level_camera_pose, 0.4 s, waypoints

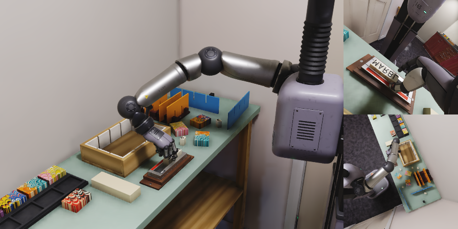R -23 677 1096, 14 97 20, 84 0 -54, 23, tips 12 14 105, 13 62 106, 6 37 55, -9 35 49. Base. Camera 734, -1 44 90, 100 1 0
R494669524514597520584500446023t500500500i500500500m500500500r500500500 B500500500

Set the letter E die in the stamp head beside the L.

R505659541517597518574500433031t500495500i500507500m500500507r500499506
